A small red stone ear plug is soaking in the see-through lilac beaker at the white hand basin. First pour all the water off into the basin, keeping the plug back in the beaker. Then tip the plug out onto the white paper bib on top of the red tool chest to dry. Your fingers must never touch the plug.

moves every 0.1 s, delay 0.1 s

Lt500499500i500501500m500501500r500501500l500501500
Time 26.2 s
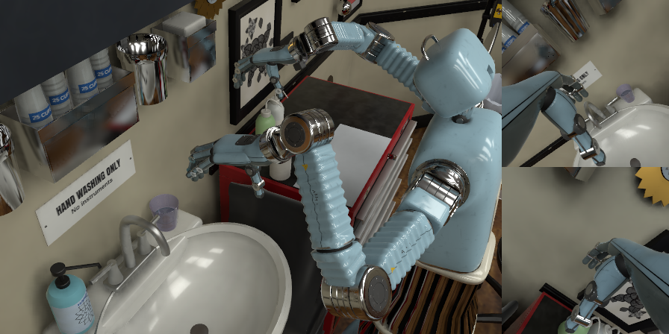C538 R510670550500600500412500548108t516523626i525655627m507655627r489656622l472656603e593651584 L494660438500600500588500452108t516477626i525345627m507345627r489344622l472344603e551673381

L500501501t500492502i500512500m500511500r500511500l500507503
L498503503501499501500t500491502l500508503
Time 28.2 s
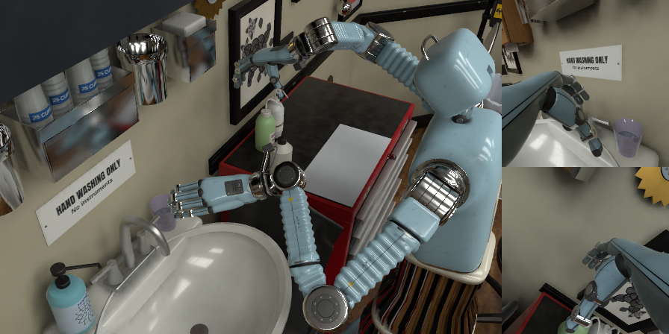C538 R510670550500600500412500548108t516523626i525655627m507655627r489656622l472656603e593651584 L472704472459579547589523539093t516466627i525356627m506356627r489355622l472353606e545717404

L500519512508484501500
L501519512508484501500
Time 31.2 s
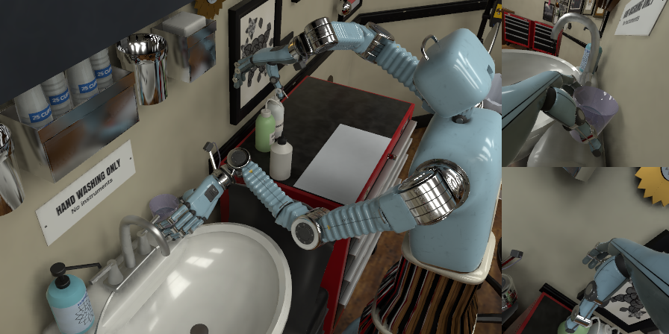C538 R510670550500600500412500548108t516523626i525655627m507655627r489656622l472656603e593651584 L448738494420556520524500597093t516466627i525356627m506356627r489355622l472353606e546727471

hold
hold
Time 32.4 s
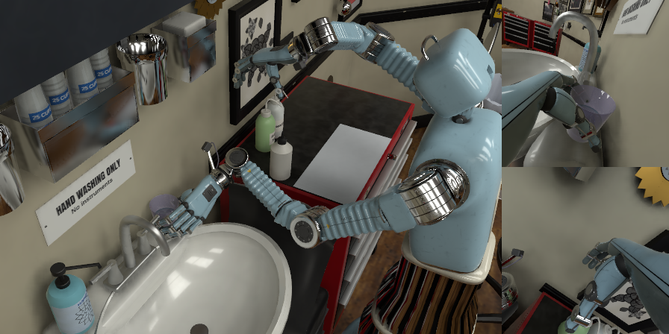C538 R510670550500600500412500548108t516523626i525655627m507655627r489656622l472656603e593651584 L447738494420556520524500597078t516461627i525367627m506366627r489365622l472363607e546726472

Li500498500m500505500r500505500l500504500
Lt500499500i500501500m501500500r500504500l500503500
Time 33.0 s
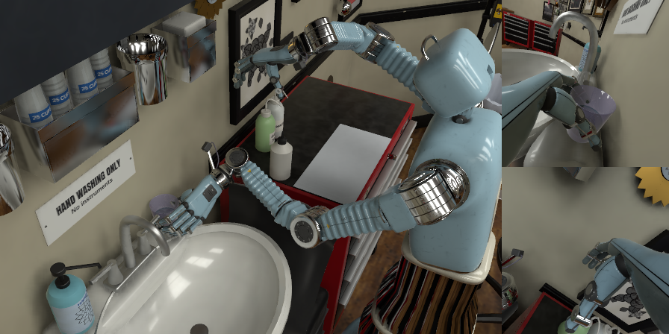C538 R510670550500600500412500548108t516523626i525655627m507655627r489656622l472656603e593651584 L447738494420556520524500597073t516458628i525368627m506368627r489372622l472369607e546727472

L503497500t500492501i499508501m500505500l500503500
L507495501t500492501r500502500
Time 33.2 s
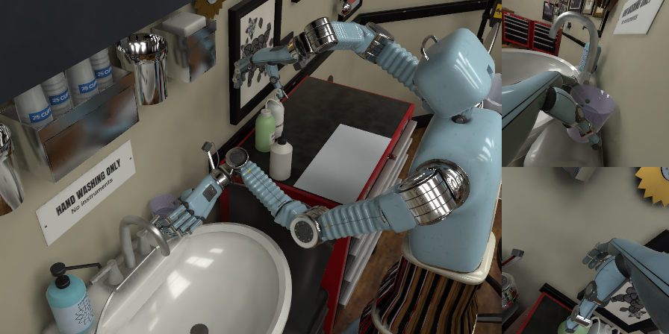C538 R510670550500600500412500548108t516523626i525655627m507655627r489656622l472656603e593651584 L448738494420556520524500597072t516456628i525368627m507368627r489373622l472370607e546727472

L511492501i499508500
L517487500t500493500r500502500
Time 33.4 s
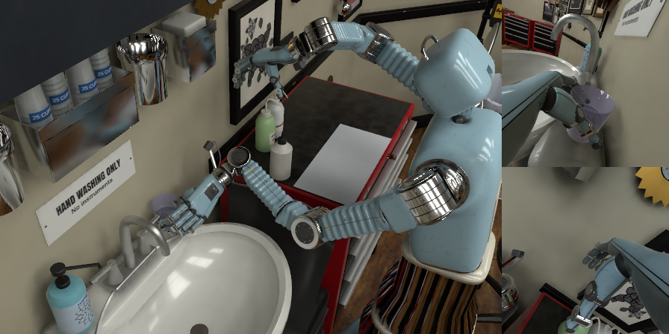C538 R510670550500600500412500548108t516523626i525655627m507655627r489656622l472656603e593651584 L449736495420556520524500597071t516455629i525368628m506369627r489373622l472371607e546727472

L522484498
L524482492500503500500e507513485
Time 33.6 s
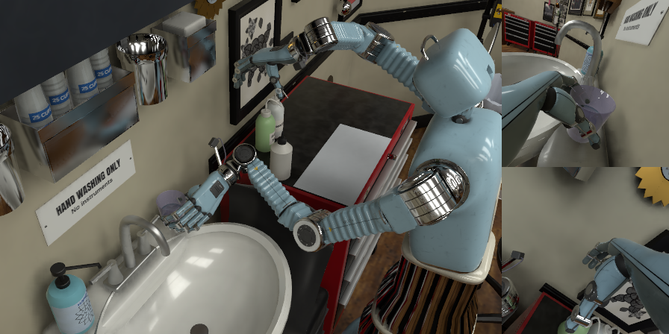C538 R510670550500600500412500548108t516523626i525655627m507655627r489656622l472656603e593651584 L454733494420556520524500597071t516456628i525368628m506369627r489373622l472372607e548729471

L524481485500505500500e508516476
L523483476499508499500e510519469
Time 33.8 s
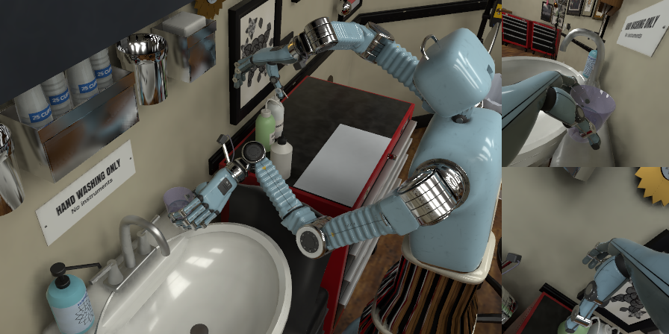C538 R510670551500600500412500548108t516523626i525655627m507655627r489656622l472656603e593651584 L459729492421556523527500596071t516456628i525368627m506369627r489373622l472372607e550732468

L521485470498511498500e516522467
L520488465498513497500e521522468
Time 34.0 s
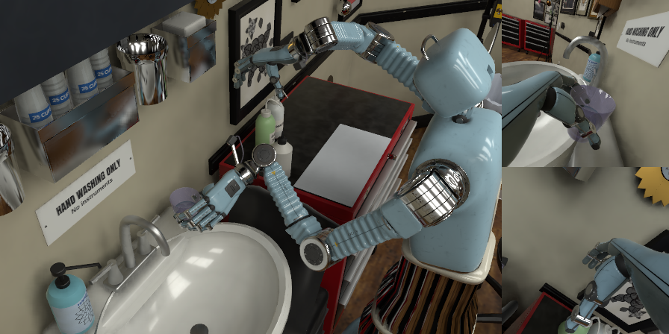C538 R510670550500600500412500548108t516523626i525655627m507655627r489656622l472656603e593651584 L464726487423558528534500594071t516456628i525368627m506369627r489373622l472372607e552736461

L520490461497512496500e519517463
L519494460494512495500e514512459
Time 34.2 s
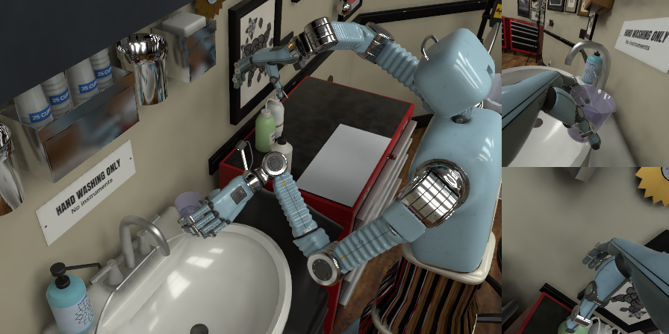C538 R510670550500600500412500548108t516523626i525655627m507655627r489656622l472656603e593651584 L469724479428560535544500590071t516456628i525368627m506369627r489373622l472372607e556741454

L516498460493512493500e511508458
L513500460492511492500e509503458
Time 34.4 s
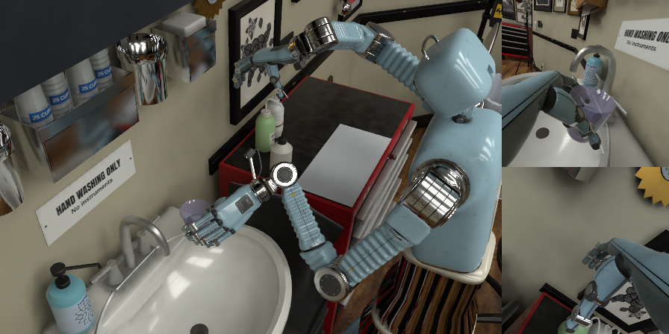C538 R510670550500600500412500548108t516523626i525655627m507655627r489656622l472656603e593651584 L473723470435565538552502585071t516456628i525368627m506369627r489373622l472372607e560744445

L511499459491511492500e508499458
L508499458491512492500e507497458
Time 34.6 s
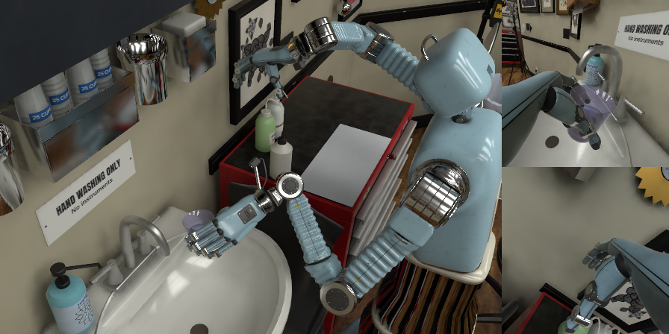C538 R510670550500600500412500548108t516523626i525655627m507655627r489656622l472656603e593651584 L476723462442571540560504580071t516456628i525368627m506369627r489373622l472372607e562745435

L505499459490512492500e508494458
L502500459490512493500e510491457
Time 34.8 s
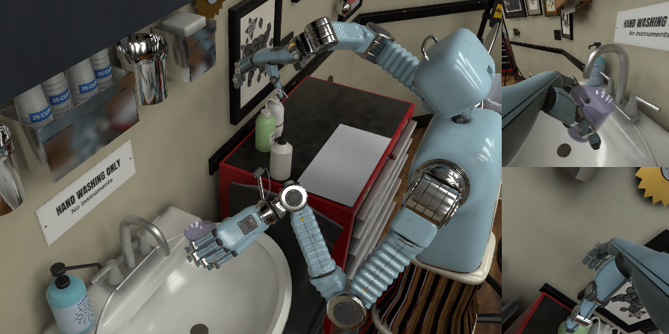C538 R510670550500600500412500548108t516523626i525655627m507655627r489656622l472656603e593651584 L478724452451578540568505573071t516456628i525368627m506369627r489373622l472372607e564744426

L501500459490512494500
L500502460491513495500
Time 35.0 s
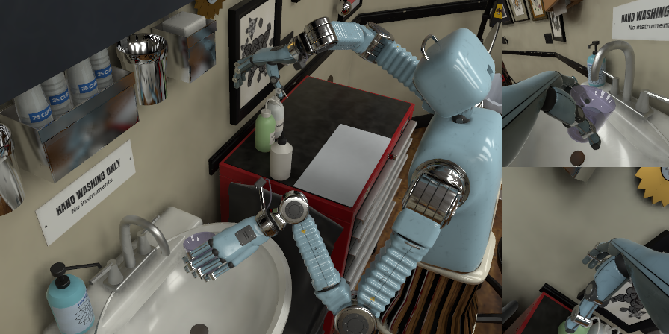C538 R510670550500600500412500548108t516523626i525655627m507655627r489656622l472656603e593651584 L478724443459583538575507566071t516456628i525368627m506369627r489373622l472372607e566742416

L499504461491514496500
L499506461492514497500
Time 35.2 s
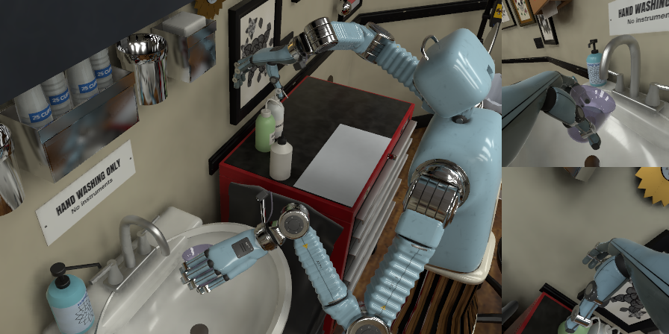C538 R510670550500600500412500548108t516523626i525655627m507655627r489656622l472656603e593651584 L478725434467587536582508557071t516456628i525368627m506369627r489373622l472372607e570740407

L498507462492514497500
L498507467493512498500
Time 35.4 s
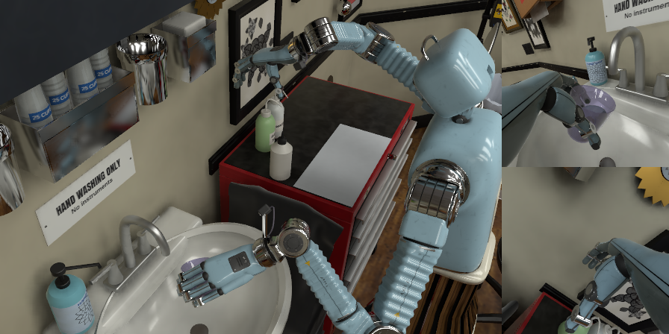C538 R510670550500600500412500548108t516523626i525655627m507655627r489656622l472656603e593651584 L478727426473590534588509546071t516456628i525368627m506369627r489373622l472372607e575737399

L499506473495509499500e519487477
L500504483497506500500
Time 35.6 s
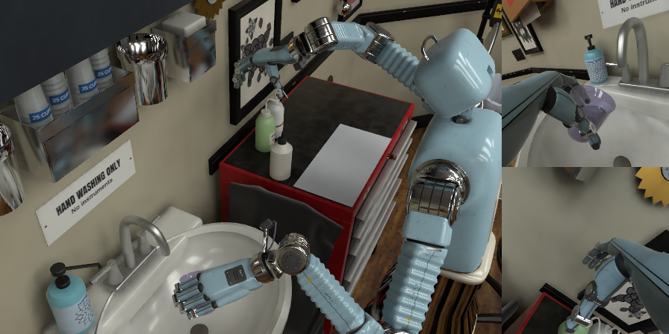C538 R510670550500600500412500548108t516523626i525655627m507655627r489656622l472656603e593651584 L478728419478592532592509537071t516456628i525368627m506369627r489373622l472372607e579734392

L500502491
L500501496500500500500
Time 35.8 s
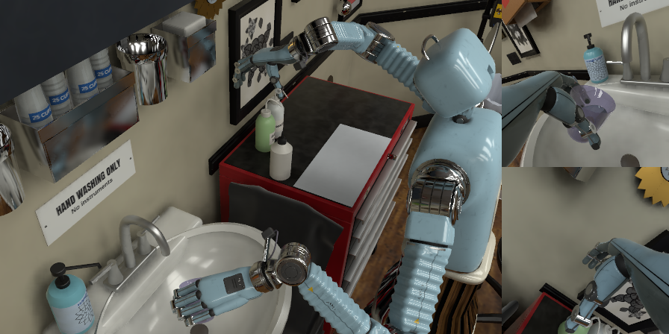C538 R510670550500600500412500548108t516523626i525655627m507655627r489656622l472656603e593651584 L478729416479593531594510533071t516456628i525368627m506369627r489373622l472372607e583731388

L501500499500500500500
hold
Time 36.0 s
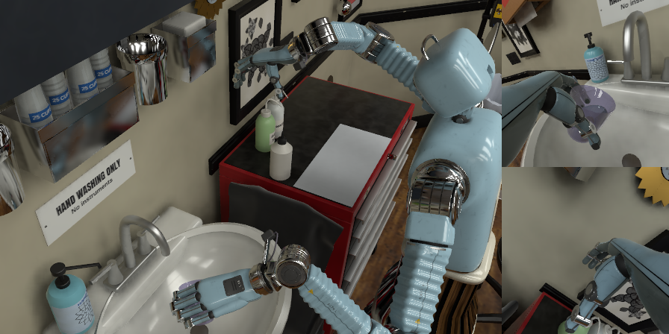C538 R510670550500600500412500548108t516523626i525655627m507655627r489656622l472656603e593651584 L478729415479593531594510533071t516456628i525368627m506369627r489373622l472372607e583731388

hold
hold
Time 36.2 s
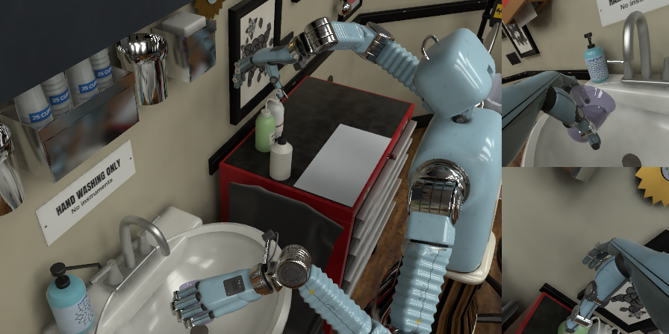C538 R510670550500600500412500548108t516523626i525655627m507655627r489656622l472656603e593651584 L478729415479593531594510533071t516456628i525368627m506369627r489373622l472372607e583731388

hold
L500499500
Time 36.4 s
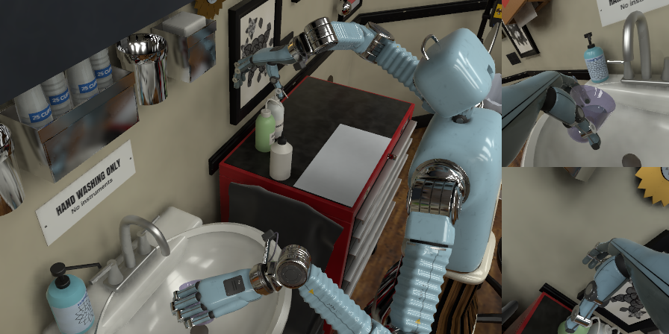C538 R510670550500600500412500548108t516523626i525655627m507655627r489656622l472656603e593651584 L478730415479593531594510533071t516456628i525368627m506369627r489373622l472372607e583731388

hold
hold
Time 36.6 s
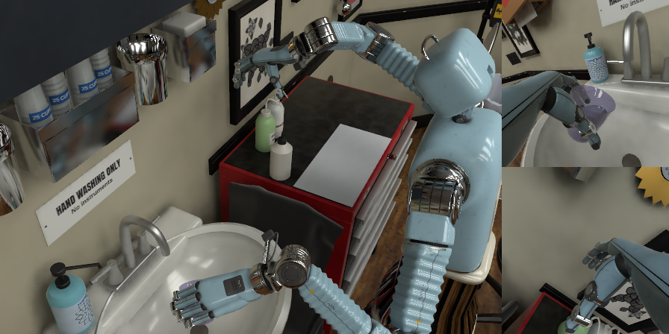C538 R510670550500600500412500548108t516523626i525655627m507655627r489656622l472656603e593651584 L478729415479593531594510533071t516456628i525368627m506369627r489373622l472372607e583731388

hold
hold
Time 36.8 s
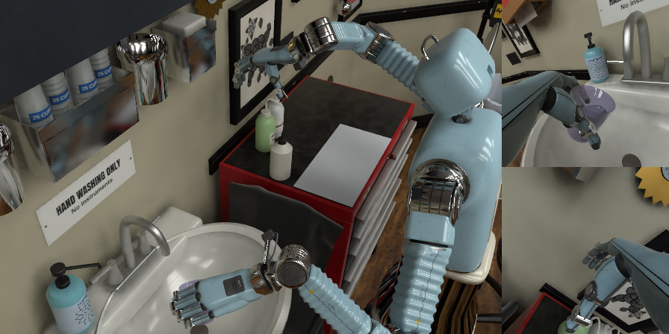C538 R510670550500600500412500548108t516523626i525655627m507655627r489656622l472656603e593651584 L478729415479593531594510533071t516456628i525368627m506369627r489373622l472372607e583731388

hold
L501500500499500500500
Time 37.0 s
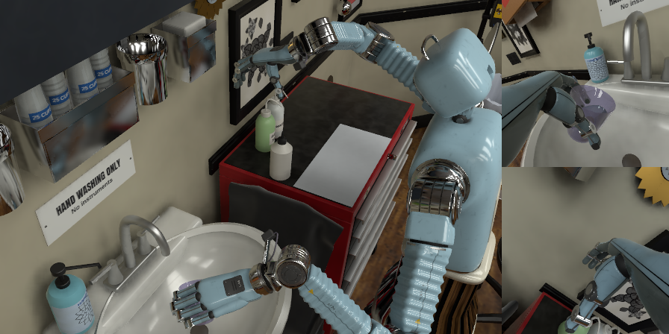C538 R510670550500600500412500548108t516523626i525655627m507655627r489656622l472656603e593651584 L478729415479593531594510533071t516456628i525368627m506369627r489373622l472372607e583731388

L501500501498500500500
L500501501495501499500
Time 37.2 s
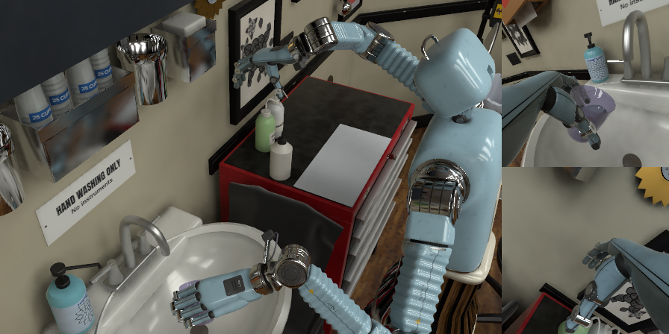C538 R510670550500600500412500548108t516523626i525655627m507655627r489656622l472656603e593651584 L478730415479593530594510533071t516456628i525368627m506369627r489373622l472372607e583731388

L500501501492501498500
L500502502489500498500
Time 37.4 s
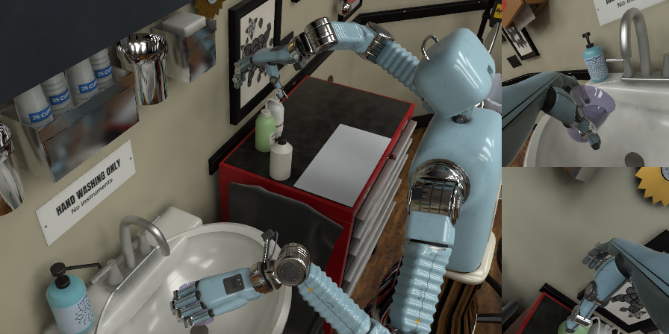C538 R510670550500600500412500548108t516523626i525655627m507655627r489656622l472656603e593651584 L478730415480595526594511532071t516456628i525368627m506369627r489373622l472372607e583731388

L500501503488500498500
L501501503488500498500
